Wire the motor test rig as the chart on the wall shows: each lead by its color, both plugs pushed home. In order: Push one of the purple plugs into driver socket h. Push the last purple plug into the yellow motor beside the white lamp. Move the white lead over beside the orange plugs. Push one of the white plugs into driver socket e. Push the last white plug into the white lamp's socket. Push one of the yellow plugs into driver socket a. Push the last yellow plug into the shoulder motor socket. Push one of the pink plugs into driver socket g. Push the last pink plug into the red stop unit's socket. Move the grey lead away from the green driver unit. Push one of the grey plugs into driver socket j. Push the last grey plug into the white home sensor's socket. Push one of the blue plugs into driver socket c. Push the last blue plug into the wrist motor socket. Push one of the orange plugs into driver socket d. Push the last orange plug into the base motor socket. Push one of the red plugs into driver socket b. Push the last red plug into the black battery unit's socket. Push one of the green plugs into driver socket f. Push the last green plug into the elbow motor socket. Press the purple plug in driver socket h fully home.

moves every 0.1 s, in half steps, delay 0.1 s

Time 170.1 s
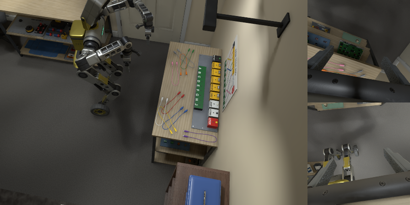C560 R464829513500600500497500400110e401785480 L498853599500600500503500600110e467811663

hold
B500500498
B500500492
B500500483
B500500475
R499500499 B500500467
B500500459
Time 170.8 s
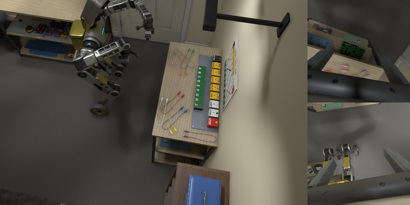C560 R460829509500600500493500400110e396785479 L498853594500600500507500600110e470811659

L500500497 B500500452
R499500499 B500500445
B500500439
B500500433
B500500428
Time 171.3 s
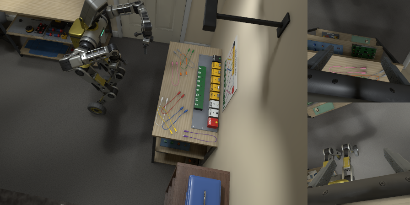C560 R445829498500600500477500403110e374785478 L496853575500600500523500597110e480811641

B500500424
L499500499 B500500421
B500500419
B500500417
B500500416
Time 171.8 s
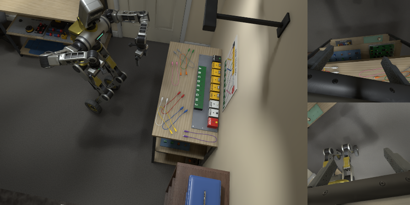C560 R416829484500600500451500413110e341785485 L486853544500600500549500587110e489811611

B500500415
B500500416
B500500418
B500500421
B500500424
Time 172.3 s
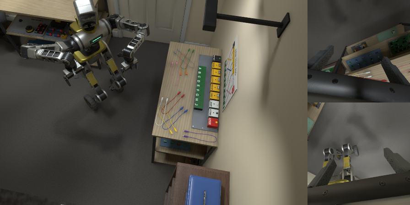C560 R376829479500600500424500434110e309785503 L463853512500600500575500566110e489811578

B500500428
B500500433
B500500439
B500500445
L501500501 B500500452
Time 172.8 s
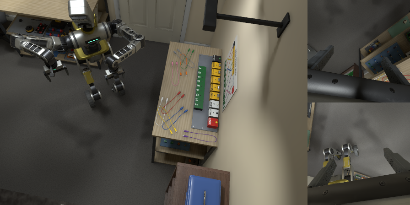C560 R346829484500600500410500456110e288785525 L439853493500600500590500544110e481811550

B500500459
B500500466
B500500474
R501500499 L503500500 B500500483
B500500492
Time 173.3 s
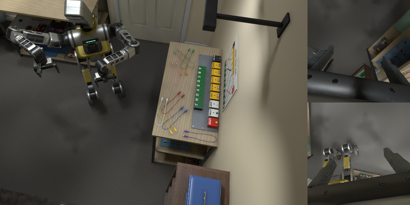C560 R331829490500600500405500470110e279785539 L423853486500600500595500530110e473811537

B502500498
B507500500
B514500500
B522500500
B529500500
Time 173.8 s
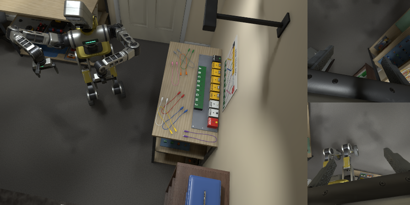C560 R330828488500600500404500471110e279785537 L423853483500600500596500529110e474811533

B535500500
B541500500
B548500500
B553500500
B558500500
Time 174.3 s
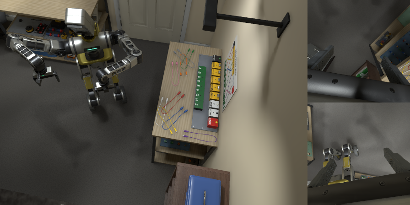C560 R336828469500600500404500471110e285785518 L429853464500600500596500529110e479811514

B562500500
B565500501
B568500501
B571500500
B573500500
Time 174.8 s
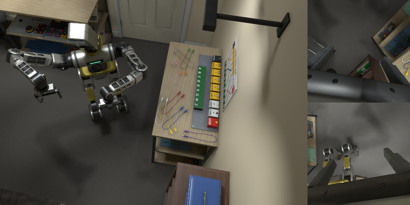C560 R346828437500600500404500471110e295785486 L439853432500600500596500529110e489811482

B573500500
B573500501
B573500500
B572500500
B570500500
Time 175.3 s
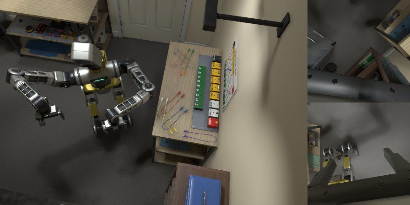C560 R357828399500600500404500471110e306785449 L450853395500600500596500529110e501811445

R501500501 B567500501
B564500501
B560500500
B555500500
B550500500
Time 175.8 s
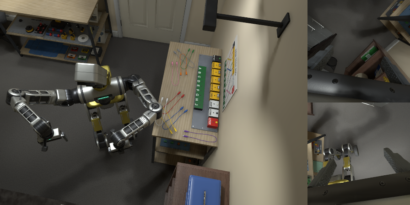C560 R368829365500600500404500471110e317785415 L461853361500600500596500529110e511811411

B545500500
B539500500
B532500500
B525500500
B518500500
